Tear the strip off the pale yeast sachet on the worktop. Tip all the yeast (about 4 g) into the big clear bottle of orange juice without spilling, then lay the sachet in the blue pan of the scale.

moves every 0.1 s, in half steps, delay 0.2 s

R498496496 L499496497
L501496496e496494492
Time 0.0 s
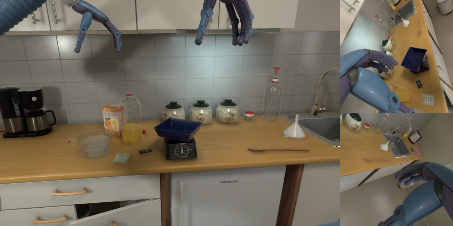C518 R531496387500600500584500555116t515473639i523611642m506611642r489611637e552495267 L440501436500600500416500445116t515527639i523389642m506389642r489389637e315511424

Le485476471
Le479464452
Le479460445
R501498496 Le481458442
Le484456441
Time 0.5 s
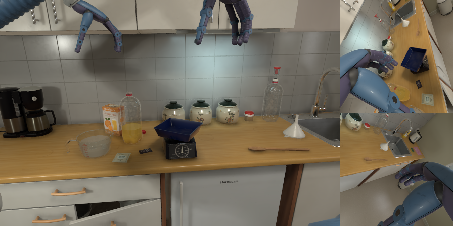C518 R531496387500600500584500555116t515473639i523611642m506611642r489611637e552495267 L440501436500600500416500445116t515527639i523389642m506389642r489389637e312504415

Le486454438
Le490454436
Le494454433
Le500456435
Le502470458
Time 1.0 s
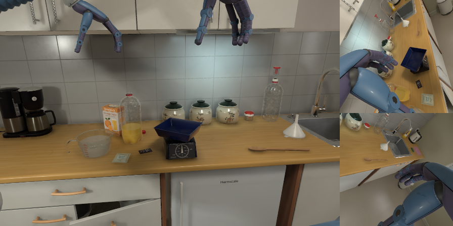C518 R531496387500600500584500555116t515473639i523611642m506611642r489611637e551495268 L440501436500600500416500445116t515527639i523389642m506389642r489388637e309493401

hold
hold
L497498498
hold
hold
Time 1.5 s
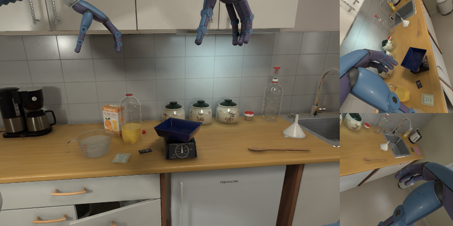C518 R531496387500600500584500555116t515473639i523611642m506611642r489611637e551495268 L440501436500600500416500445116t515527639i523389642m506389642r489388637e309487391

Rt500502501i500498500m500498500r500498500 L501508498500504500500t500498501i500503500m500502500r500502500e500524533
Rt500505502i500494500m500494500r500494500 L501526506500508500500t500495502i500506500m500506500r500506500e495548562
Rt500508502i500491500m500491500r500491500 L502548518500512500500t500492502i500509500m500509500r500509500e493560572
Rt500510502i500490500m500489500r500490500 L502562526500516500500t500490502i500510500m500511500r500510500e491560564
R498496496t500510502i500490500m500489500r500489500 L503580528500522500500t500490502i500510500m500511500r500511500e490568565
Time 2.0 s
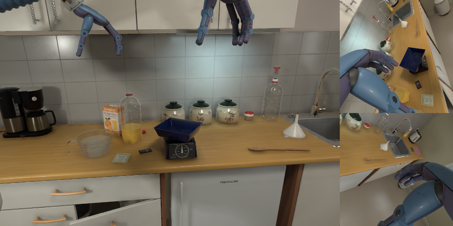C518 R531496387500600500584500555112t515478641i523605642m506605642r489606637e551495268 L440506438500600500414500450112t515522641i523395642m506395642r490394637e307495400

Rt500508502i500489500m500489500r500489500 L503594528501526498500t500492502i500510500m500511500r500511500e489582572
Rt500510500i500489500m500490500r500489500 L505598532501526498500t500490500i500511500m500511500r500511500
Ri500489500m500490500r500490500 L506602535500526500500i500505500m500505500r500505500
Rt500505499i500495500m500495500r500495500 L506604535502528501500i500505500m500505500r500505500
Rt500505500i500496500m500496500r500496500 L506602535502528501500t499497501i500501500m500501500r500503500e501600563
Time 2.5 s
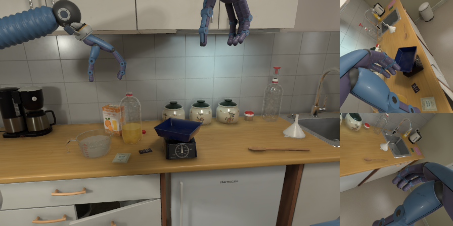C518 R531496387500600500584500555082t515492643i523589642m506590642r490590637e552495267 L441528446501600500406501467082t515508643i523410642m506411642r490410637e305510414

Rt500503502m500499500 L504600534500528500500t500494502i500506500m500503500e505594554
Rt500512502i500492499m500496499 L504600534500526500500t500504500i500501500m500501500e503590545
Rt500497498i500499500m500499500 L504602534501526498500t500502498i500501500e506580538
Rt500496496i500502500 L504602534503524499500t500502496m500501500e504562527
L505602529502520501500e501544517
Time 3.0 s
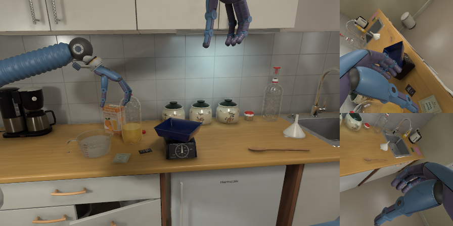C518 R531496387500600500584500555067t515499645i523580642m506583642r490585637e552495267 L443559458501600500400501494079t515508644i523414642m506414642r490413637e305539431

Rt500500499 L503604524500516500500e497528508
Rt500503500 L501606520500510500500t500496501e496516502
L501606517500506500500t500491503i500506500m500503500e499508502
Ri500499500 L501606513t500499500i500501500m501500500
Rt500511503i500493500m500496500 L501604510t500501499i500499500m500499500
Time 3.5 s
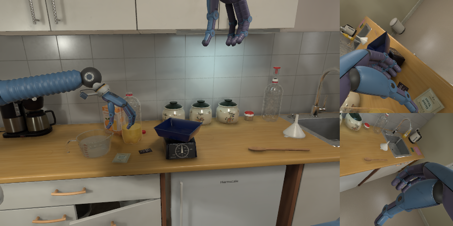C518 R531496387500600500584500555073t515496642i523584642m506584642r490585637e552495267 L444585464501600500400501506074t515504642i523414642m506415642r490413637e304545432

Rt500501500i500500501m500501500 L500592507
Ri500502500m500501500 L500576507
L501556506
L501538503t500501500
L500518500
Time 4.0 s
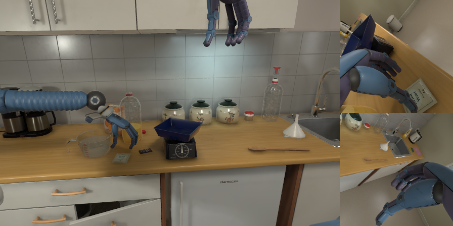C518 R531496387500600500584500555069t515499643i523583642m506584642r490585637e552495267 L444610467501600499400501507073t515502642i523415642m506414642r490413637e305546433

L499502497
hold
hold
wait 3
R499494494 L501492496
R498494492
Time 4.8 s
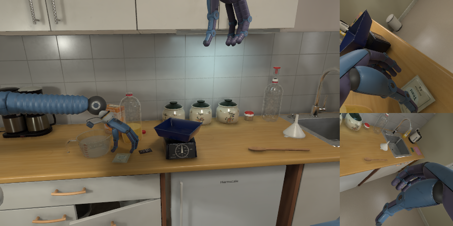C518 R531496387500600500584500555070t515499643i523584642m506584642r490585637e552495267 L444614468501600500400501507073t515503642i523415642m506414642r490413637e305547434

hold
hold
hold
L499504497
L499514497
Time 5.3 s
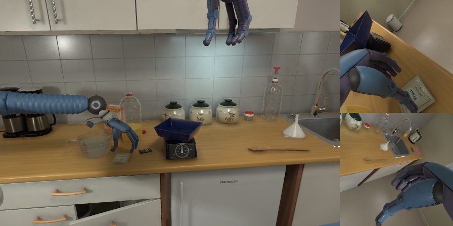C518 R531496386500600500584500555070t515499643i523584642m506584642r490585637e552495267 L444613468501600500400501507073t515503642i523415642m506414642r490413637e305547434

L499522497
L498526499
L498524499
L498518499
L499512497
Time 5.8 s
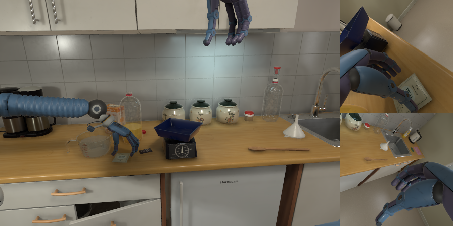C518 R531496386500600500584500555070t515499643i523584642m506584642r490585637e552495267 L444619468501600500400501507074t515503642i523415642m506414642r490413637e306548434

L499508497
L499504497
L499502497
hold
L499500497
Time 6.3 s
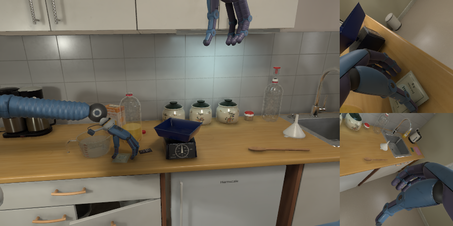C518 R531496386500600500584500555070t515499643i523584642m506584642r490585637e552495267 L444622468501600500400501507074t515503642i523415642m506414642r490413637e306548435

L499500497
L499500497
L499500497t500499500
hold
hold
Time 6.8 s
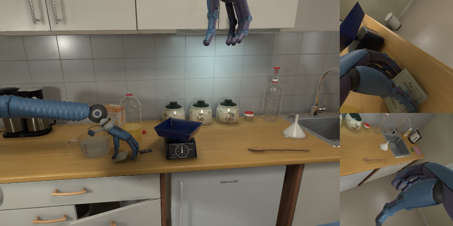C518 R531496386500600500584500555070t515499643i523584642m506584642r490585637e552495267 L444623468501600500400501507074t515504642i523415642m506414642r490413637e306548435

hold
hold
hold
hold
hold
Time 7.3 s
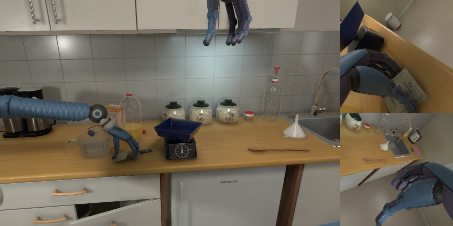C518 R531496386500600500584500555070t515499643i523584642m506584642r490585637e552495267 L444623468501600500400501507073t515503642i523415642m506414642r490413637e306548435

Li500502500m500502500r500502500
Lt500497501m500501500r500506500
L499496497t500493502i500504500m500502500r500506500
hold
Lt500493502i500503500m500502500r500502500
Lt500493502i500502500m500502500r500502500
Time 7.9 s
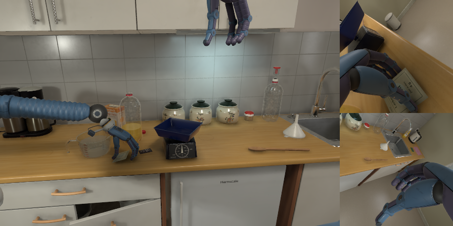C518 R531496386500600500584500555070t515499643i523584642m506584642r490585637e552495267 L444623468501600500400501507069t515501643i523418642m506416642r490419637e306548435

Lt500494501i500502499r500503500
Lt500494501i500502500m500502500
Lt501494501i500502500r500502500
Lt501494501i500502500m500503499r500502500
Lt500494501i500502500r500502500
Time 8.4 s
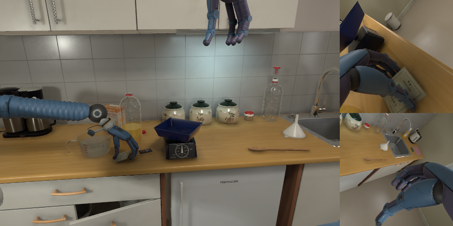C518 R531496386500600500584500555070t515499643i523584642m506584642r490585637e552495267 L444623468501600500400501507063t514498643i523421642m506418642r490422637e306548435

Lt500494501i500502500m500502500r500502500
Lt500494501i500502500m500502500r500502500
Lt500494501i500502500m500502500r500502500
Lt501494501i500502500m500502500r500502500
Lt501494501i500502500m500502500r500502500
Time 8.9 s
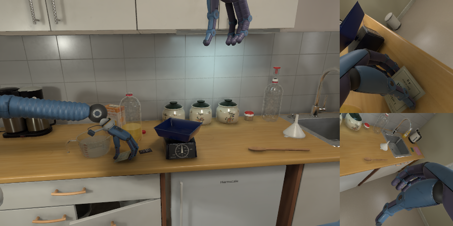C518 R531496386500600500584500555070t515499643i523584642m506584642r490585637e552495267 L444623468501600500400501507056t514494644i523424642m506422642r490425638e306548435

Lt501493501i500503500m500503500r500502500
Lt500491501i500503499m500503500r500503500
Lt500490502i500504500m500503500
L502496497t500488502i500504500m500503500r500503500
Lt501488502i500505500m500503500r500503500
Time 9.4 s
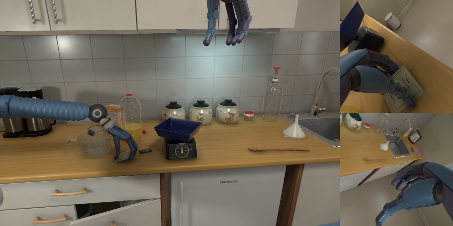C518 R531496386500600500584500555070t515499643i523584642m506584642r490585637e552495267 L444623468501600500400501507050t515492644i523428642m506426642r490427638e306548435

L499494497t501488501i499505499m500503500r500503500
L499492497t501488500i499506498m500504499r500503500
L499490497t501487500i499507498m500504499r500503500
L501488496t501488500i500508498m500504499r500503500
L499488497t501486500i500509499m500505500r500504500
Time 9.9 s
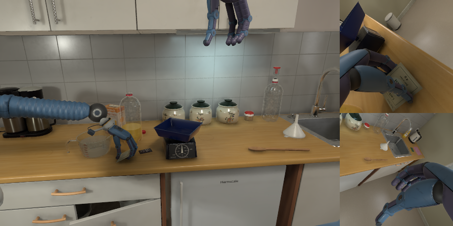C518 R531496386500600500584500555070t515499643i523584642m506584642r490585637e552495267 L444622468501600500400501507037t515483645i522432641m506430641r490432638e306548435

L499488497t501485500i499510499r500504500
L499490497t501485500i499510499m500505500r500504500
L501492498t501485500i499508499m500506500r500506500
L501492498t501488499i500508499m500507499r500507500
L499492497t501489498i500507499m500507499r500507500
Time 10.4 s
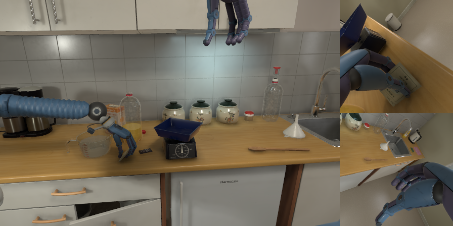C518 R531496386500600500584500555070t515499643i523584642m506584642r490585637e552495267 L444620468501600500400501507012t515467645i522443640m506438641r490438638e306548434

L499492497t501489498i500507499m500505499r500504499
L499492497t501488498i499508498m500505499r500503499
L499492497t500486498i499509498m500505500r500503499
L499492497i499509498m500505500
L499492497t501485498i499509497m500505499
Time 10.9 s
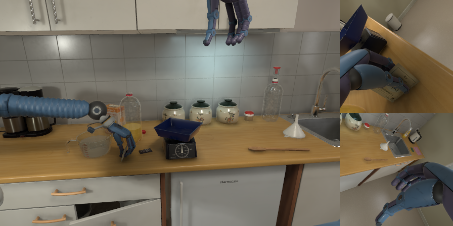C518 R531496386500600500584500555070t515499643i523584642m506584642r490585637e552495267 L444619468501600500400501507004t516465644i523446640m506446640r490445637e306548434

L499492497t501483498i498510497m500505499
L499492497m500505499r500502499
L499490497
L499488497
L499490497
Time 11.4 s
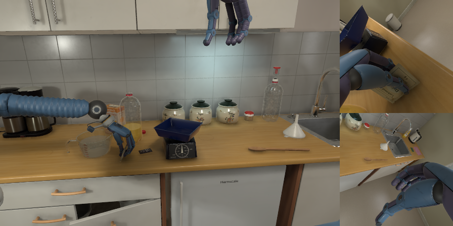C518 R531496386500600500584500555070t515499643i523584642m506584642r490585637e552495267 L444618468501600500400501507003t515466644i522448641m506448641r490446637e306548434

hold
hold
hold
hold
hold
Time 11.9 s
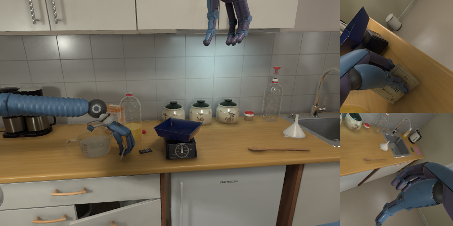C518 R531496386500600500584500555070t515499643i523584642m506584642r490585637e552495267 L444617468501600500400501507003t515466644i522448641m506448642r490446637e306548434

hold
hold
Rt500501500 L499492497
Rt500504501i500496500m500496500r500496500 L499480497
Rt500507501i500493500m500493500r500493500 L499464497502500501500
